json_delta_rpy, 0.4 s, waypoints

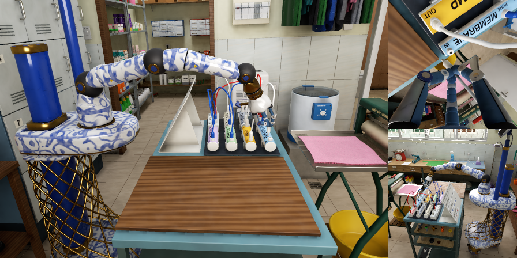R 801 -24 953, 43 26 -87, 73 46 50, 0, tips 0 -5 143, 9 1 147, -6 1 148. Base. Camera 592 -1059 1345, -9 92 -37, 100 8 -4

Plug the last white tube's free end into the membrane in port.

{"arm": {"position": {"x": 0.0, "y": 0.1, "z": -0.1}, "grip": 0.23, "thumb": {"thumb_x": 0.0, "thumb_y": 18.3, "thumb_z": -12.4}, "index": {"index_x": -32.7, "index_y": -14.6, "index_z": -27.9}, "middle": {"middle_x": 32.9, "middle_y": -17.1, "middle_z": -29.9}}, "base": {"forward": 0.0, "left": -0.1, "turn_left": 0.0}}
